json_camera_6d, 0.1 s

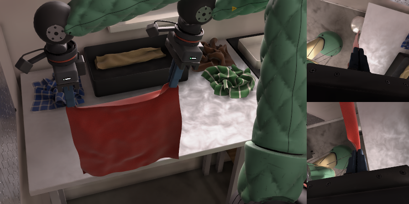R 49 -52 985, -23 78 59, -29 -63 72, 2. L -198 -4 927, 0 75 66, -29 -63 72, 1. Camera 943, 0 -75 -66
{"right": {"position": [0.049, -0.052, 0.985], "rotation": [-0.928, 0.011, -0.371, -0.294, -0.631, 0.718], "gripper": 0.002}, "left": {"position": [-0.198, -0.004, 0.927], "rotation": [-0.956, 0.191, -0.224, -0.294, -0.630, 0.719], "gripper": 0.001}}

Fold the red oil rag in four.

{"right": {"position": [0.052, -0.044, 0.981], "rotation": [-0.928, 0.007, -0.373, -0.294, -0.628, 0.720], "gripper": 0.000}, "left": {"position": [-0.195, 0.004, 0.922], "rotation": [-0.955, 0.193, -0.227, -0.298, -0.625, 0.722], "gripper": 0.000}}
